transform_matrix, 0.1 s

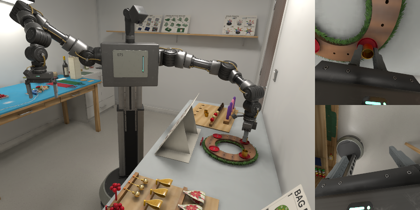R 344 -452 314, 0 0 -100, 0 -100 0, 110. L 448 664 56, 0 0 -100, -76 65 0, 28. Base. Camera 1397 -44 645, -92 16 -35, 16 99 3
right matrix: 1.000 -0.001 0.000 0.344 -0.001 -1.000 0.001 -0.452 0.000 -0.001 -1.000 0.314; gripper: 0.110
left matrix: -0.651 -0.759 0.000 0.448 -0.759 0.651 0.001 0.664 -0.001 0.001 -1.000 0.056; gripper: 0.028
base: 0.000 0.000 0.000

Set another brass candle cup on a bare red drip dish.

left matrix: -0.892 -0.452 0.001 0.448 -0.452 0.892 0.001 0.664 -0.001 0.001 -1.000 0.054; gripper: 0.000
